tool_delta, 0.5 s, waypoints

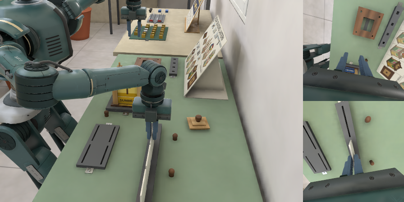R 6 536 708, 0 100 0, 99 0 -11, 7. L -77 406 1316, 0 100 0, 99 0 -10, 34. Base. Camera 621, 0 51 86, 100 -1 0

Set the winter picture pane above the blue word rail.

R500500486500500500493 L500500500 B500500500
